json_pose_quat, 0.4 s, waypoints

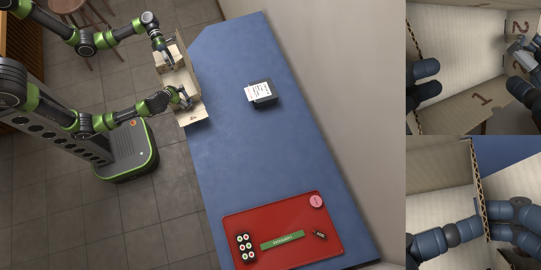R 616 -197 36, 68 -6 -73, -7 -100 1, 0, tips 0 2 124, 12 15 128, -12 16 130. L 582 -19 103, 14 -65 -74, -9 -76 65, 60, tips 0 39 138, 12 -38 139, -12 -37 139. Base. Camera 569 -819 1137, 3 35 -93, 94 -33 -9
{"right": {"position": [0.616, -0.197, 0.036], "rotation": [0.018, 0.930, -0.033, 0.365], "gripper": 0.000, "thumb": [0.000, 0.002, 0.124], "index": [0.012, 0.015, 0.128], "middle": [-0.012, 0.016, 0.130]}, "left": {"position": [0.582, -0.019, 0.103], "rotation": [0.347, 0.934, -0.019, 0.084], "gripper": 0.060, "thumb": [0.000, 0.039, 0.138], "index": [0.012, -0.038, 0.139], "middle": [-0.012, -0.037, 0.139]}, "base": [0.000, 0.000, 0.000]}

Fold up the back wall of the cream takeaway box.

{"right": {"position": [0.615, -0.197, 0.027], "rotation": [0.013, 0.932, -0.035, 0.361], "thumb": [0.000, 0.011, 0.118], "index": [0.012, 0.005, 0.124], "middle": [-0.012, 0.003, 0.123]}, "left": {"position": [0.583, -0.026, 0.099], "rotation": [0.348, 0.934, -0.017, 0.084], "thumb": [0.000, 0.040, 0.138], "middle": [-0.012, -0.039, 0.138]}}
